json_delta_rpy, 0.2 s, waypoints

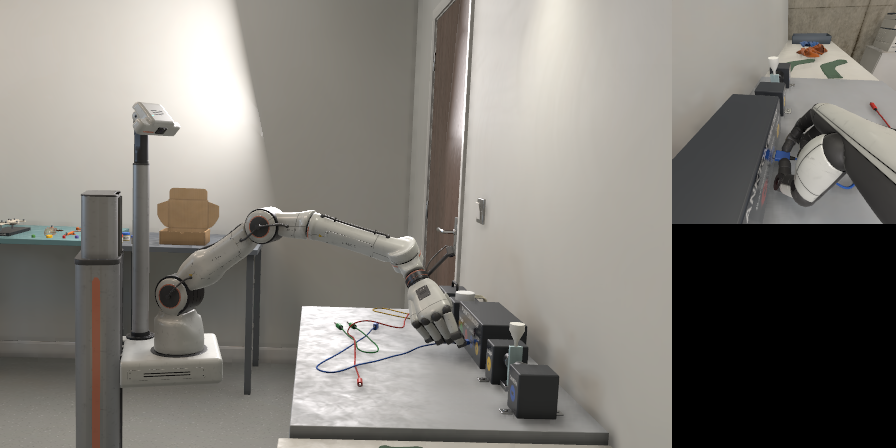R 752 -531 30, 54 -18 -83, -37 -93 -3, 1, tips 22 52 153, 25 84 157, 9 64 90, -14 61 79, -32 60 72. Base. Camera 14 -2087 507, 24 96 -11, 97 -24 3

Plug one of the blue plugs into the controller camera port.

{"arm": {"position": {"x": 8.6, "y": 1.6, "z": 0.3}, "rotation": {"roll": -0.1, "pitch": 0.1, "yaw": 0.5}, "grip": 0.00, "thumb": {"thumb_x": 8.4, "thumb_y": 30.9, "thumb_z": -17.4}, "index": {"index_x": 7.0, "index_y": -32.3, "index_z": -22.0}, "middle": {"middle_x": 0.0, "middle_y": 0.0, "middle_z": -0.1}, "ring": {"ring_x": -0.1, "ring_y": 0.2, "ring_z": -0.3}, "little": {"little_x": 0.6, "little_y": 0.0, "little_z": 0.0}}, "base": {"forward": 0.1, "left": 0.1, "turn_left": 0.0}}
